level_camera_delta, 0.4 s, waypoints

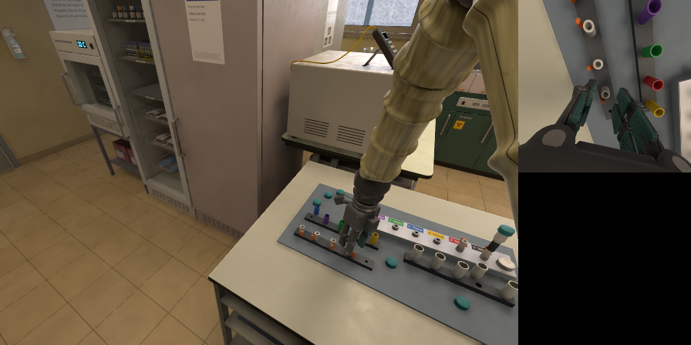R 286 591 496, 0 100 1, 89 0 46, 36. Base. Camera 672, 0 56 83, 100 0 0

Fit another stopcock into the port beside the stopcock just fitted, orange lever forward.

R501532501499498500500 B500500500
